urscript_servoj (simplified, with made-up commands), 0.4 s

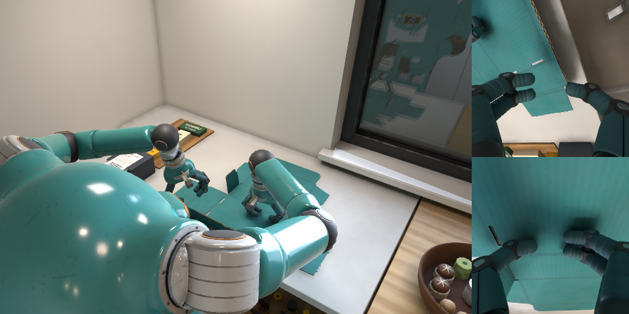R joints 69 23 -59 71 53 -83 -33, 547 -46 3, 17 0 -99, 1 100 1, 31, tips 0 -25 130, 12 23 129, -12 23 131. L joints 54 49 -45 121 59 -94 39, 415 137 89, 21 -12 -97, -83 50 -24, 37, tips 0 28 130, 12 -27 130, -12 -26 130. Torso joints 475. Base. Camera -271 -451 847, 70 44 -56, 53 -85 1
right: servoj([1.2122, 0.4074, -1.0219, 1.2370, 0.9332, -1.4496, -0.5794])
right: rq_move(192)
right: set_thumb([0.000, -0.025, 0.130])
right: set_index([0.012, 0.023, 0.129])
right: set_middle([-0.012, 0.023, 0.131])
left: servoj([0.9348, 0.8601, -0.7921, 2.1193, 1.0214, -1.6371, 0.6819])
left: rq_move(180)
left: set_thumb([0.000, 0.028, 0.130])
left: set_index([0.012, -0.027, 0.130])
left: set_middle([-0.012, -0.026, 0.130])
set_torso([0.475])
set_base([0.000, 0.000, 0.0000])

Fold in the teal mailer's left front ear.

right: servoj([1.2046, 0.3958, -1.0384, 1.2177, 0.9160, -1.4341, -0.5773])
right: rq_move(174)
right: set_thumb([0.000, -0.026, 0.132])
right: set_index([0.012, 0.039, 0.139])
right: set_middle([-0.012, 0.024, 0.131])
left: servoj([0.9223, 0.8998, -0.7773, 2.1331, 1.0548, -1.6111, 0.6015])
left: set_thumb([0.000, 0.027, 0.130])
left: set_middle([-0.012, -0.027, 0.130])
set_torso([0.474])
